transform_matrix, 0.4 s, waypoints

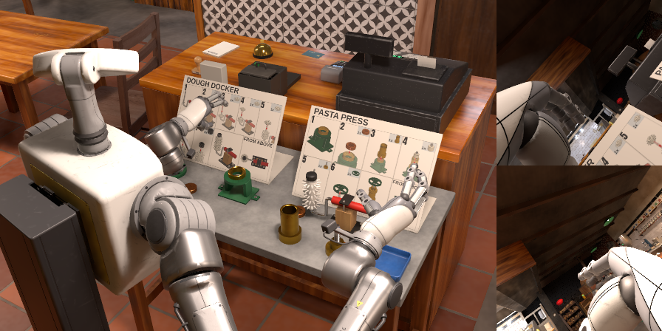R 452 -436 447, 79 62 2, 55 -72 43, 104, tips 9 -10 133, 25 112 135, 7 113 135, -11 113 131. L 634 287 281, 83 23 -51, -55 20 -81, 65, tips 12 -10 134, 26 -92 135, 6 -92 135, -11 -44 71. Base. Camera -427 -936 1174, 57 59 -56, 69 -72 -6
right matrix: -0.279 0.550 0.787 0.452 0.330 -0.715 0.616 -0.436 0.902 0.431 0.018 0.447; gripper: 0.104; thumb: 0.009 -0.010 0.133; index: 0.025 0.112 0.135; middle: 0.007 0.113 0.135; ring: -0.011 0.113 0.131
left matrix: 0.081 -0.553 0.829 0.634 -0.954 0.199 0.226 0.287 -0.290 -0.809 -0.512 0.281; gripper: 0.065; thumb: 0.012 -0.010 0.134; index: 0.026 -0.092 0.135; middle: 0.006 -0.092 0.135; ring: -0.011 -0.044 0.071
base: 0.000 0.000 0.000

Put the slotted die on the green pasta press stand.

right matrix: -0.280 0.550 0.787 0.452 0.330 -0.715 0.617 -0.436 0.901 0.433 0.019 0.447
left matrix: 0.132 -0.861 0.492 0.673 -0.980 -0.187 -0.063 0.163 0.146 -0.474 -0.868 0.190; ring: -0.011 -0.043 0.071
